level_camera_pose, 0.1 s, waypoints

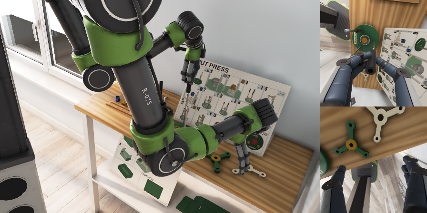R 277 671 734, 0 100 0, 63 0 -78, 126, tips 0 -75 146, 12 74 147, -12 74 147. L 152 513 994, -2 100 -4, 55 4 83, 6, tips 0 11 145, 12 -12 146, -12 -12 146. Base. Camera 770, 4 55 84, 100 -7 0
R569668433500600500563500422126t500500500i500500500m500500500 L538628498498600496555504583006t500500500i500500500m500500500 B500500500

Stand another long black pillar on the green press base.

L538630499498600495555505583000t500490496i500507497m500511495
